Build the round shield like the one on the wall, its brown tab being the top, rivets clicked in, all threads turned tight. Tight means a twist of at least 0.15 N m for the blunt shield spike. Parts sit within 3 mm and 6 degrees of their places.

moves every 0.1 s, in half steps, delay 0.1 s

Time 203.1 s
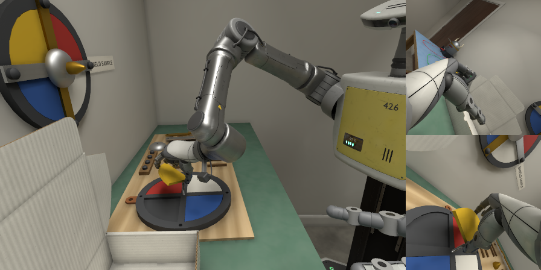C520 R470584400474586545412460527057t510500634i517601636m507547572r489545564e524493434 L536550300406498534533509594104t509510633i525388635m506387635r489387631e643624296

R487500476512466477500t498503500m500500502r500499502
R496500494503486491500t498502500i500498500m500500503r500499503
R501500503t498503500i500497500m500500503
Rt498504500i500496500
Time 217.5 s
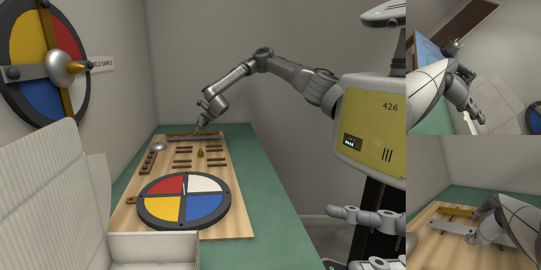C520 R484598536443582502503500600027t514521634i516581636m507547580r489544572e574511545 L536550300406498534533509594104t509510633i525388635m506387635r489387631e643624296

R501526498
R504514499
hold
R503498499
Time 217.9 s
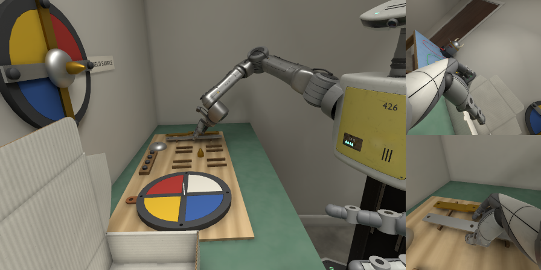C520 R483604536443582502503500600027t514521634i516581636m507547580r489544572e568511543 L536550300406498534533509594104t509510633i525388635m506387635r489387631e643624296

Rt500502500i500498500
Rt501505500i500495500
Rt501508500i500491500
Rt502510500i500490500
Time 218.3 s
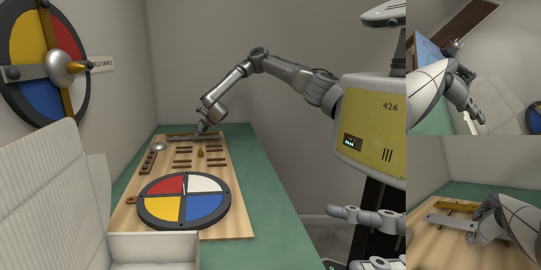C520 R483604536443582502503500600022t514524634i516578636m507547580r489544572e568511543 L536550300406498534533509594104t509510633i525388635m506387635r489387631e643624296

Rt501510500i500489500
Rt500501499i500497499m500500499r500500499
Rt500505498i501493497m500500497r500500497
Rt500507498i501492497m500500496
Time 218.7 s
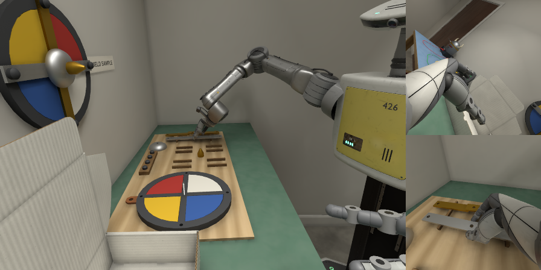C520 R483604536443582502503500600014t515528634i516572636m507547580r489544571e568511543 L536550300406498534533509594104t509510633i525388635m506387635r489387631e643624296

Rt501509498r500500497
Rt501509498m500500497r500500497
Rt500508498m500500497r500500497
Rt500508499m500500497r500500497
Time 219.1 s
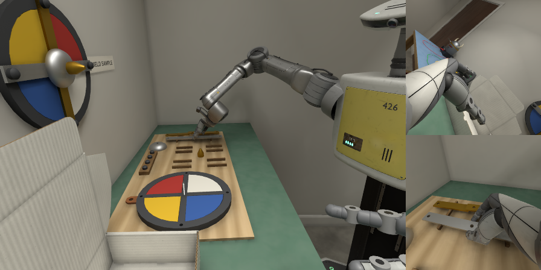C520 R483604536443582502503500600013t515529634i516571635m507547576r489544567e568511543 L536550300406498534533509594104t509510633i525388635m506387635r489387631e643624296

Rt500508499m500500497r500500497
Rt500508498m500500497r500501497
hold
R503496497t500508498m500500497r500501497
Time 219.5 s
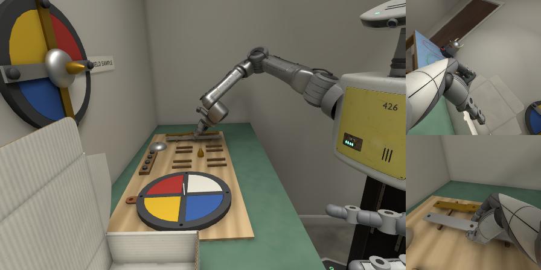C520 R483604536443582502503500600013t515529634i516571635m507547572r489544563e568511543 L536550300406498534533509594104t509510633i525388635m506387635r489387631e643624296

Rt500508498m500500497
R501496496t500508498m500501497r500501498
Rt500508498r500502499
R503496499t500508498
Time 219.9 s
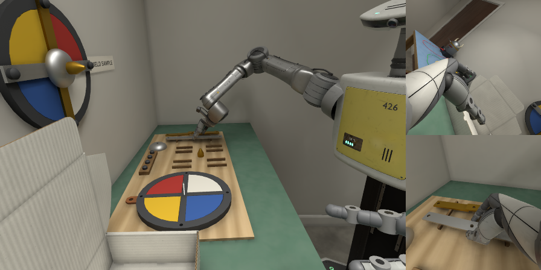C520 R483604535443582502503500600014t515529634i516571635m507548568r489545561e568511543 L536550300406498534533509594104t509510633i525388635m506387635r489387631e643624296

Rt500508498
R503490499t500508498
R503476499t500508498
R503464499501498498500t500508498
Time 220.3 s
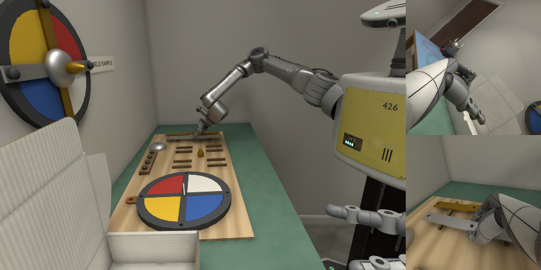C520 R483603535443582502503500600014t515529634i516571635m507548568r489547560e568511543 L536550300406498534533509594104t509510633i525388635m506387635r489387631e643624296

R503460499501496498500t500508499
R501454496501490496500t499508499
R501440496502484494500t499508498
R499434485503478492500t499508498
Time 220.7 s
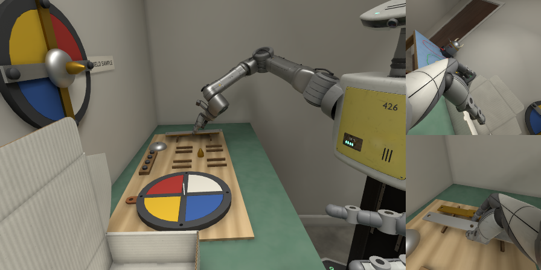C520 R483595535445583500498500600014t515529634i516571635m507548568r489547560e575511545 L536550300406498534533509594104t509510633i525388635m506387635r489387631e643624296

R500444464505472493500t499508498
R498464438503468492500t499508498
R496484414502468494500t499508498
R495494399502466494500t499508498
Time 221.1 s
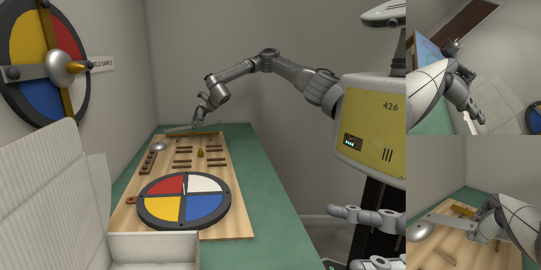C520 R483585526451586491479498598014t515529634i516571635m507548568r489547560e581512548 L536550300406498534533509594104t509510633i525388635m506387635r489387631e643624296

R497498393502466494500t499508498
R497496393500466494500t499508498
R497496395500466494500t499508498
R497496395500464494500t499508498
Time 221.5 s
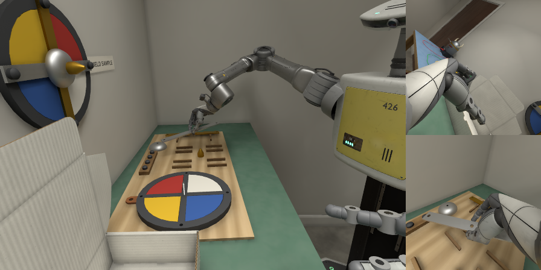C520 R482585504458589481456498590014t515529634i516571635m507548568r489547560e574509545 L536550300406498534533509594104t509510633i525388635m506387635r489387631e643624296

R497498395500464494500t499508498
R497496395500466494500t499508498
R497498393500466494500t499508498e444478461
R497496393499466496500t499508498
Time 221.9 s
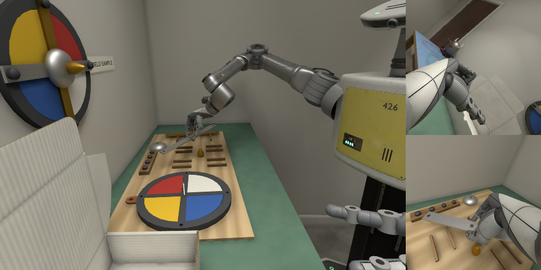C520 R481585481468591473435500576014t515529634i516571635m507548568r489547560e564506539 L536550300406498533533509594104t509510633i525388635m506387635r489387631e643624296

R497496395496466499500t499508498
R498498396494466500500t499508498
R496498397491466501500t499508498
R496498397490466503500t499508498e453490458
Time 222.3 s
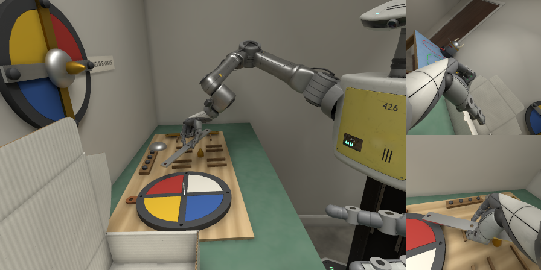C520 R480585459477590464419502558014t515529634i516571635m507548568r489547560e553503531 L536550300406498533533509594104t509510633i525388635m506387635r489387631e643624296

R497498395490466505500t499508498
R497498395490466505500t499508498
R496498397490466503500t499508498
R496498397490466503500t499508498
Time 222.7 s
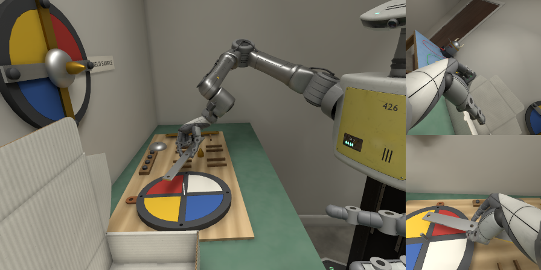C520 R479585437485588454407503537014t515529634i516571635m507548568r489547560e543502522 L536550300406498533533509594104t509510633i525388635m506387635r489387631e643624296

R495498394490466503500t499508498e453500447
R495498399490466503500t499508498e455498442
R495498405490468503500t498508498
R495504422492474504500t498508498
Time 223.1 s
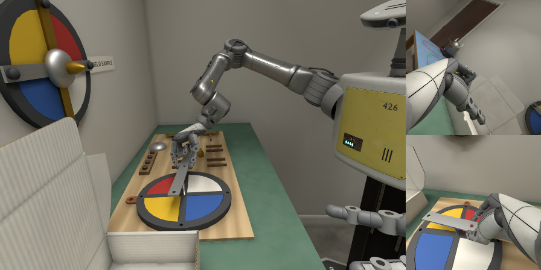C520 R479586415496585447401503513014t515529634i516571635m507548568r489547560e534501511 L536550300406498533533509594104t509510633i525388635m506387635r489387631e643624296

R497516448495484502500t498508498
R498520474495492502500t498508498
R501512492t498508498
Rt498508498
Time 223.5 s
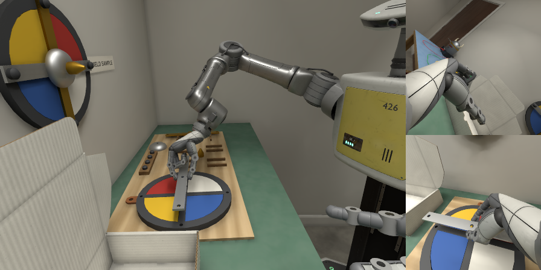C520 R478589405501583444400502502014t515529634i516571635m507548568r489547560e528504504 L536550300406498534533509594104t509510633i525388635m506387635r489387631e643624296

Rt498508498
Rt498508498
Rt498508498
Rt498508498
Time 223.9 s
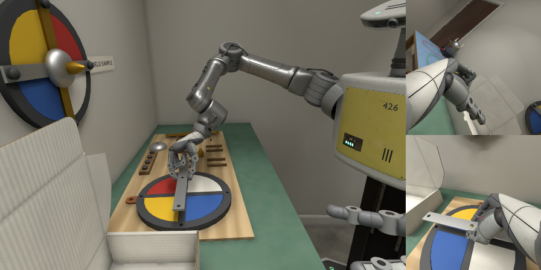C520 R478589405500583444400502502014t515529634i516571635m507548568r489547560e528505504 L536550300406498534533509594104t509510633i525388635m506387635r489387631e643624296

R501498503t498508498
Rt498508498
R501500503t498508498
Rt498508498
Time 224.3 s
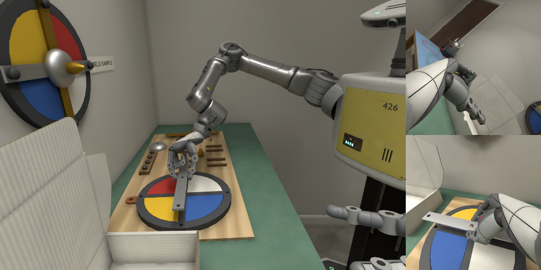C520 R478589405500583444400502502014t515529634i516571635m507548568r489547560e528505505 L536550300406498534533509594104t509510633i525388635m506387635r489387631e643624296

Rt498508498
Rt498508498
R504506501t498508498
R506514502500498500500t498508498
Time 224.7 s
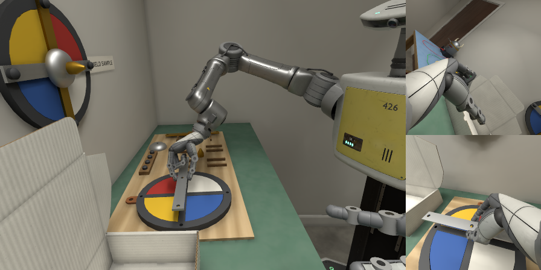C520 R478589405500583444400502502014t515529634i516571635m507548568r489547560e528505505 L536550300406498534533509594104t509510633i525388635m506387635r489387631e643624296

R504518501t498508498
R502518501t498508498
R502518501t498508498
R504520501t498508498
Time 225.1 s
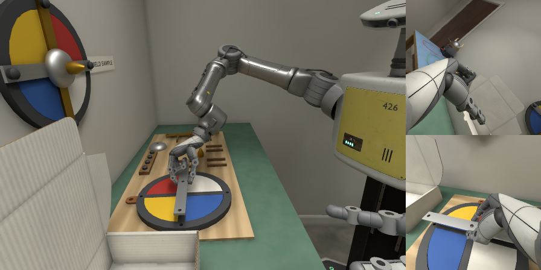C520 R478593405501583444400502501014t515529634i516571635m507548568r489547560e527507505 L536550300406498534533509594104t509510633i525388635m506387635r489387631e643624296

R504524501t498508498
R502530501t498508498
R502532501t498508498
R502528501t497508498e489514488
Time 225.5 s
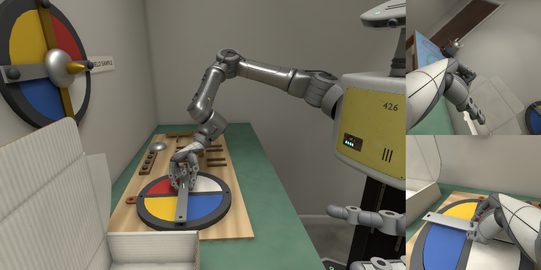C520 R478599405501583444400502501014t515529634i516571635m507548568r489547560e525511504 L536550300406498534533509594104t509510633i525388635m506387635r489387631e643624296

R502516501t497508498e493508491
R502504501t497508498
Rt497508498
Rt497508498
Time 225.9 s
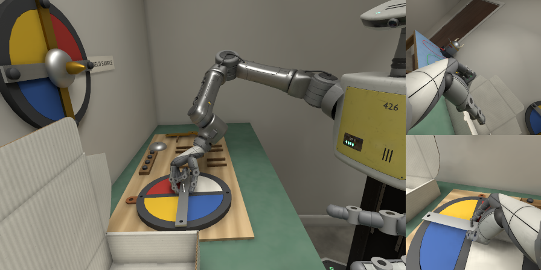C520 R478602406501582443400502501014t515529634i516571635m507548568r489547560e524513503 L536550300406498534533509594104t509510633i525388635m506387635r489387631e643624296

Rt498506499i502494499
Rt499502500i500498500
Rt500499500i499500500
Ri499500500
Rt500499500i500501500
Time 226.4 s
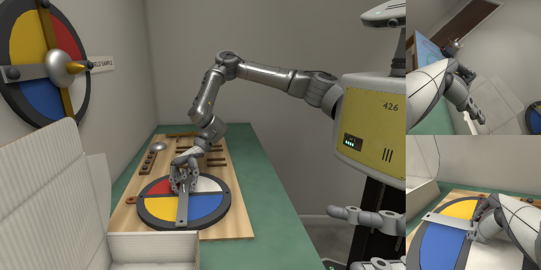C520 R478602406501582443400502501015t515529634i516572635m507548568r489547560e524513503 L536550300406498534533509594104t509510633i525388635m506387635r489387631e643624296

Rt500499500i500502500
Rt499497500i500504500
Rt499492500i500508500m500499503r500499503
Rt498490500i500510500m500499506r500499505
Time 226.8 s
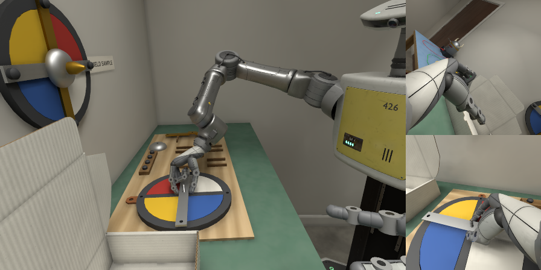C520 R478602406501582443400502501016t515528634i516573635m507548568r489547560e524513503 L536550300406498534533509594104t509510633i525388635m506387635r489387631e643624296

Rt498489500i500510500m499500506r500499506
Rt498490501i500508500m499500507r500499506
Rm500500506r500499505
R504498501t499495501i500502500m500500505r500498505
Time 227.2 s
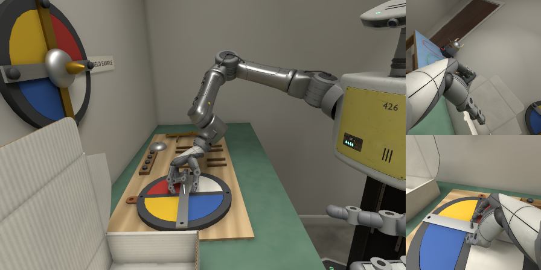C520 R478602406501582443400502502028t514521633i516584635m507547575r489545567e524513503 L536550300406498534533509594104t509510633i525388635m506387635r489387631e643624296

R504478501t500500501i500499500m500500503
R504452501t500506499i500494500m500499500r500499500
R502438505503502503500t501512498i501491499m500500496r500500497
R505438510509508505500t501509498i501492499m500500496
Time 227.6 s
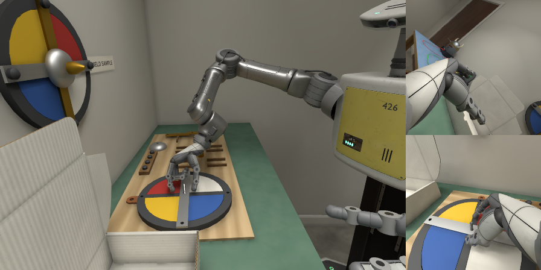C520 R478598406501583444400502502029t514520634i516584635m507547580r489543571e526510504 L536550300406498534533509594104t509510633i525388635m506387635r489387631e643624296

R507442515514514509500t499496501i500501501m500500502r500500501
R507442522520520515500e510458489
R508448532523524519500t499493501i499503501e510460484
R509456541523526519500e507466486
